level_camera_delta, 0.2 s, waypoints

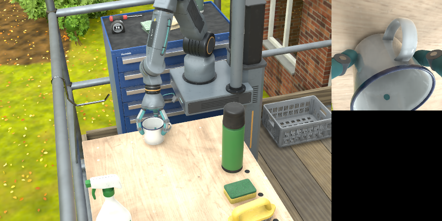R -108 1072 1421, -4 94 -34, -11 -34 -93, 78, tips 0 -49 146, 40 23 147, -40 23 147. Camera 1120, -3 57 82, 100 6 0

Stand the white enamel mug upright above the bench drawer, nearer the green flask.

R501478500500500500485t500510499i487493498m513493497
